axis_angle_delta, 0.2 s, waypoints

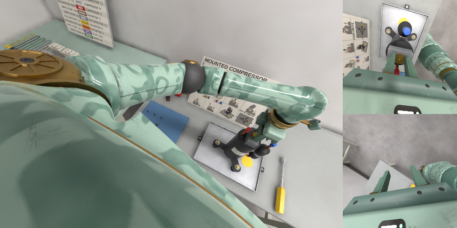R 327 -515 320, -19 -31 -93, -87 50 1, 55. L 437 -52 274, 1 -1 -100, -97 -25 -1, 24. Base. Head 44 59. Camera 75 46 749, 37 36 -86, 69 -72 0

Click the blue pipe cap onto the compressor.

right position: 0.0 0.1 0.0; rotation: -0.43 -0.17 -0.89 0.6
left position: 0.0 0.1 -0.2; rotation: 0.67 0.37 0.64 0.3; gripper: 1.8
base: 0.0 0.1 0.0
head: -0.1 -0.1
